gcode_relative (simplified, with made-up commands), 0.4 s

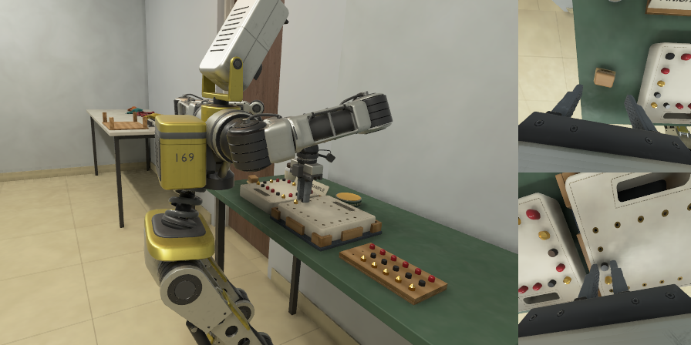R 336 47 62, -1 0 -100, 18 -98 0, 21. L 303 436 109, 0 0 -100, 0 -100 0, 76. Base. Camera -187 -879 429, 35 90 -27, 93 -35 5

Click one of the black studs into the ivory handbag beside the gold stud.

T1 G91 G1 X0.0 Y-0.1 Z11.2 A0.0 B0.0 C0.0 S0.2
